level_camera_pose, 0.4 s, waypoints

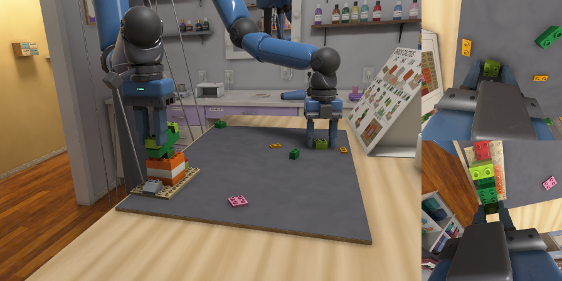R -131 192 660, -1 100 0, 92 1 -38, 30. L 301 293 891, 0 100 0, -99 0 12, 49. Base. Camera 321, -1 29 96, 100 5 0
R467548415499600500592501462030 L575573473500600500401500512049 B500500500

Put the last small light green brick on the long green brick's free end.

R467551416500600500593500463000
